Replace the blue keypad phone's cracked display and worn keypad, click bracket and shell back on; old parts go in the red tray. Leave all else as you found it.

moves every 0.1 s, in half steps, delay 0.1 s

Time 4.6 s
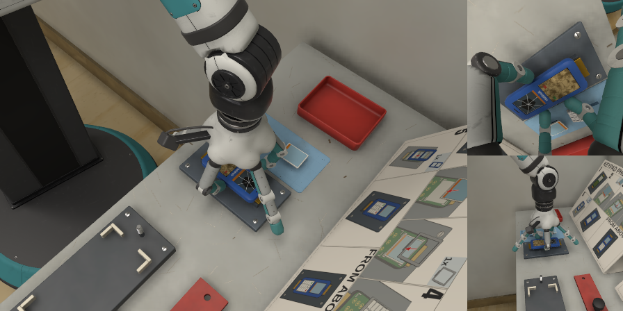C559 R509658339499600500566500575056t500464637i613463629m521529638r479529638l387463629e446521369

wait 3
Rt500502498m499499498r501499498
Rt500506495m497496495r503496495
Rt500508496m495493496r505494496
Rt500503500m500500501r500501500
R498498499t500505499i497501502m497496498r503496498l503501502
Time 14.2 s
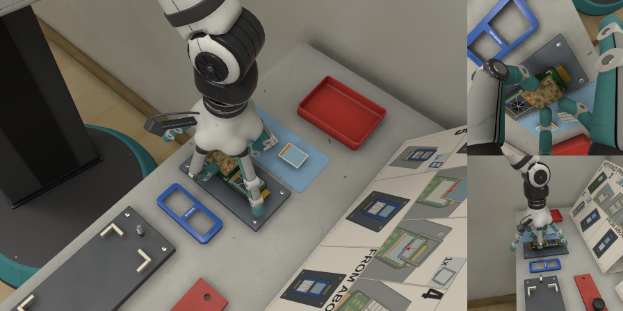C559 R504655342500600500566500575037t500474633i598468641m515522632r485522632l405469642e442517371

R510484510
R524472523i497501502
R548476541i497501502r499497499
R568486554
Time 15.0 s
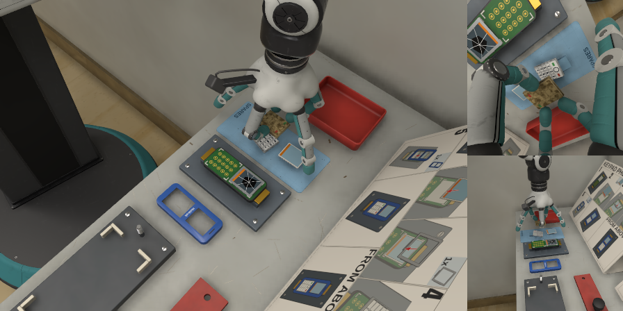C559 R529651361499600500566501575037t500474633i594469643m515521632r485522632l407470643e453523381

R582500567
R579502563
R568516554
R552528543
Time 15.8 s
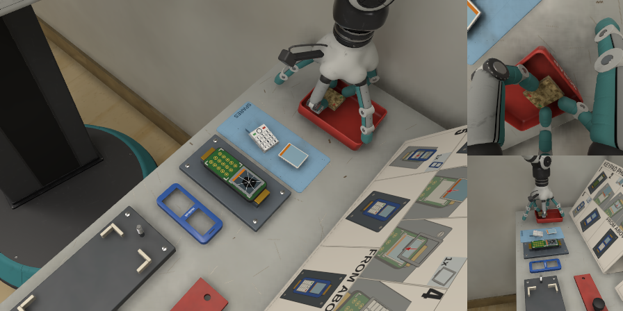C559 R552659378501600499567500575037t500473633i594469643m516521632r485521632l404468641e465541389

Rm500496499r499497499l502502502
R496508500l503501502
Rl502501502
hold
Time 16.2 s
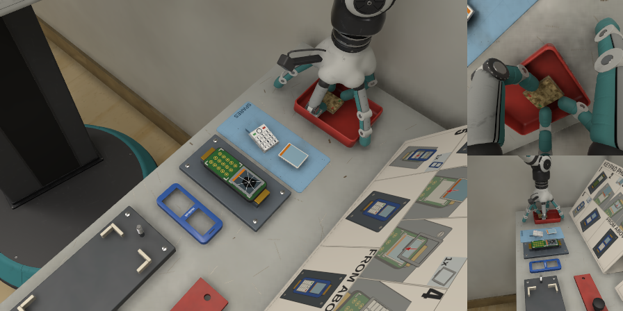C559 R551661378500600500566500575037t500473633i594469643m515521633r485521632l405469642e466543389

hold
hold
hold
R502494505
R507492513
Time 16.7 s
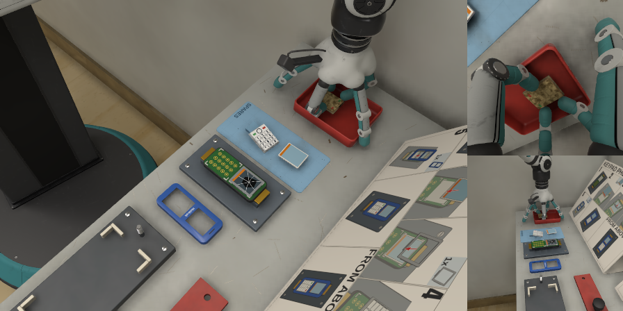C559 R552661378500600500566500575037t500473633i594469643m515521633r485521632l406470643e466543389

R512500520500502500500
R515510522
R510516515501502498500
R501518507
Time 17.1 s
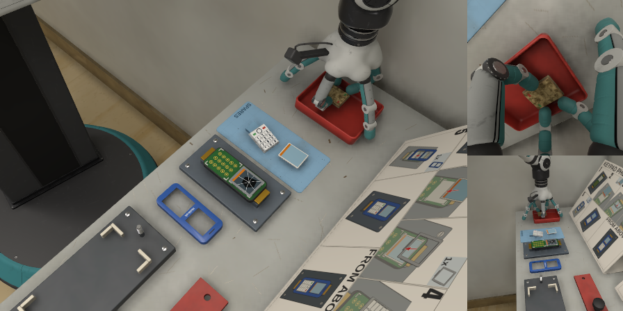C559 R555661382500600500567500574036t500473633i594469643m515520632r485520632l406470643e467545390

R496518503m501498500r498499501
hold
R496516500496500503500m498500500r502499500
hold
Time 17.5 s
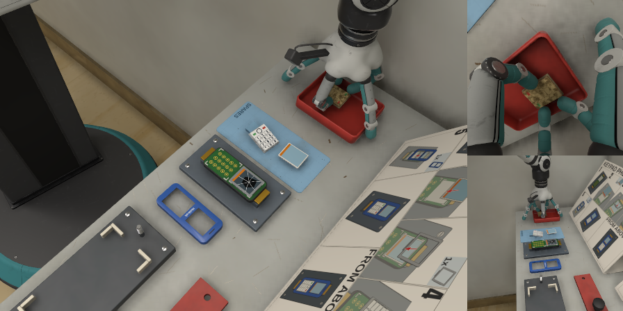C559 R555661382502600501567498574036t500471634i594469643m516519630r485519631l406470643e468546390

hold
hold
R493508501
R491498500
R487494499
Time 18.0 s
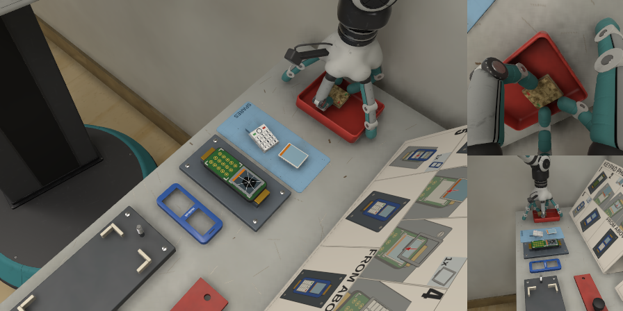C559 R555661382502600501567498574036t500472634i594469643m515520631r485520631l406470643e467545390

R483492497
R480494495t500504498m499496499r501497499
R480498495
hold
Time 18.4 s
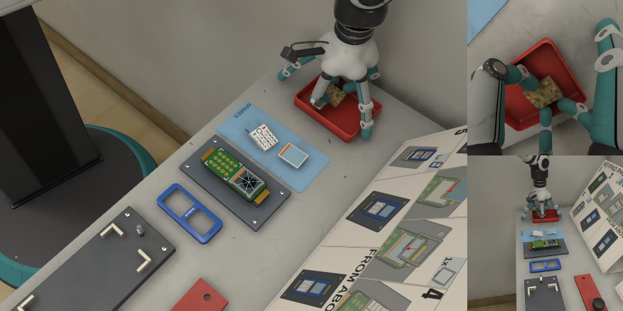C559 R553661382501600500567500574036t500473633i594469643m514521632r486521632l406470643e466543390

hold
hold
Rt500502499m500498499r500498499
R496500500t500500499m499500500r501500500
Rt500499500m500501500r500501500
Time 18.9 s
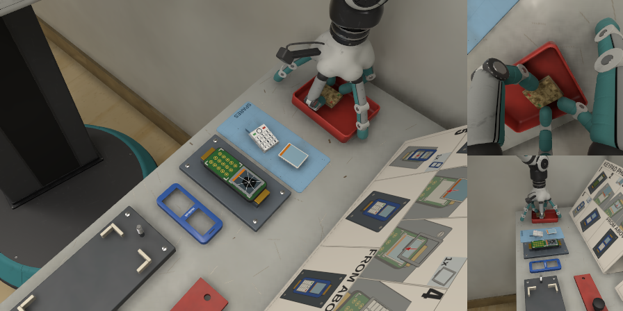C559 R551661382500600500567500574036t500473633i594469643m514521632r486521632l406470643e466542390

Rm501501500r499501500
Rt500498500m502501500r498501500
R497498501t500498500m502502500r498502500
R497496501t500497500
R497490501t500497500
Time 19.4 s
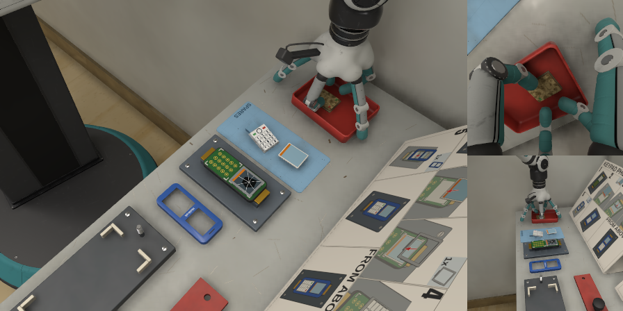C559 R551661382500600500567500574039t500471633i594469643m516522632r485522632l406470643e466542390

R496482500
R493468496t500500501i506498496l494498496
R489456487t500501500i512496492m501501500r499501500l488496492
R471456465i512496491l487496491
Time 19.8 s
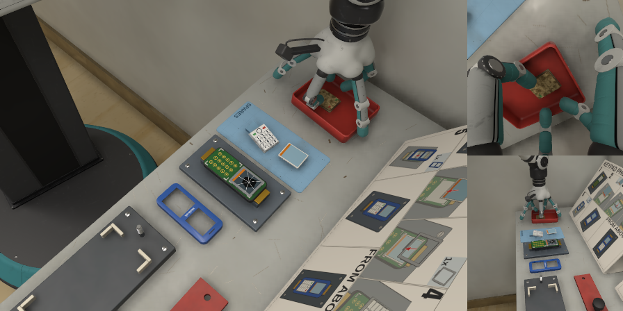C559 R551656381501600500567500574043t500469634i597468641m516523632r484523632l403469641e464538390

R454468444t500501499i511496491l488496491
R442480428i508498493l492497493
R437492421i506498495
R435498420l497499497
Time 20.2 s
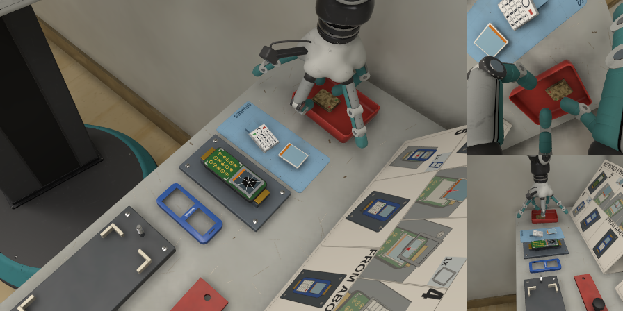C559 R542651370501600500567500574044t500470633i609464632m517524632r483524632l390465632e458530385

R434498422499498502500
R435498420
R435498420
R436500422
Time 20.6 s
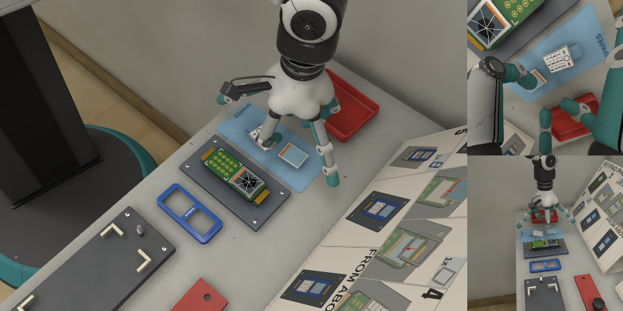C559 R528651353500600500567500575044t500470633i613463629m517524632r483524632l388464629e452524377

R440504427500498500500
R451516440
R464528459
R481528480499500502500
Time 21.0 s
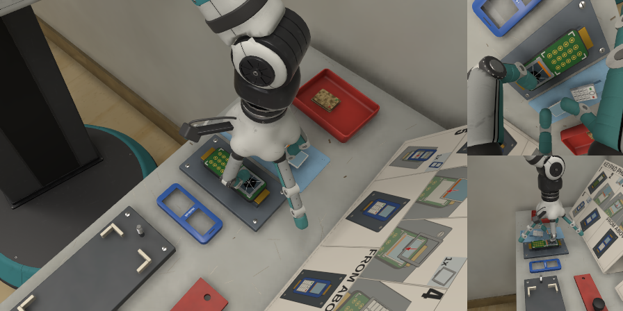C559 R516653337501600500566499575044t500470633i613463629m517524632r483524632l388464629e447522369

R494520494
R497510501
hold
hold
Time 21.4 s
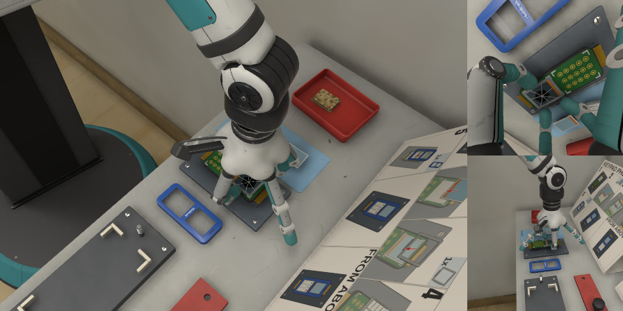C559 R514658334500600500566500575044t500470633i613463629m517524632r483524632l388464629e448524367

hold
Rt500503500m499499500r500499500
Rt500506500m498496500r502496500
hold
Rt500505500m497496500r503496500
